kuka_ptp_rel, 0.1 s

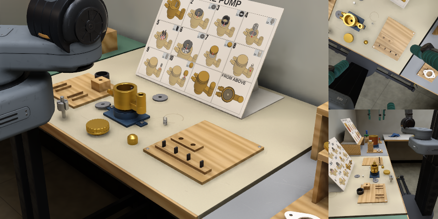R joints 47 -52 0 88 -36 110 78, 438 -92 410, 1 0 -100, 95 -32 1, 128. Torso joints 801. Camera -300 -847 633, 61 65 -44, 73 -69 -1

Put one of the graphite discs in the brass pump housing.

PTP_REL {A1 0.03, A2 -0.02, A3 -0.11, A4 0.70, A5 0.44, A6 -0.85, A7 0.43}
SET_torso({t1 -9.2})
